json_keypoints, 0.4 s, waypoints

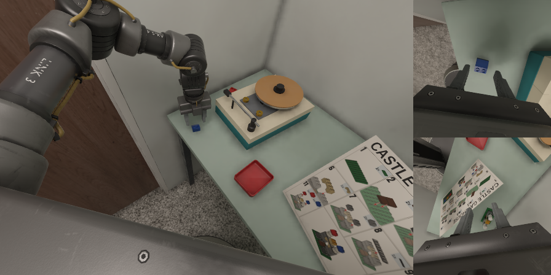R 380 -330 405, 0 0 -100, 100 2 0, 43. L 579 168 52, 0 0 -100, 49 -87 -1, 55. Base. Camera 121 17 627, 56 13 -82, 23 -97 0
{"right": {"points": [379.6, -330.2, 524.5, 348.3, -330.5, 404.5, 411.0, -329.5, 404.5]}, "left": {"points": [579.2, 167.6, 171.9, 597.1, 135.6, 51.7, 560.4, 200.6, 52.1]}, "base": [0.0, 0.0, 0.000]}

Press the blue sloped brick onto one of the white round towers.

{"right": {"points": [379.2, -330.1, 524.7, 348.0, -330.7, 404.7, 410.7, -329.6, 404.8]}, "left": {"points": [578.9, 167.6, 163.9, 596.9, 135.5, 43.8, 560.6, 200.6, 44.1]}, "base": [0.0, 0.0, 0.001]}
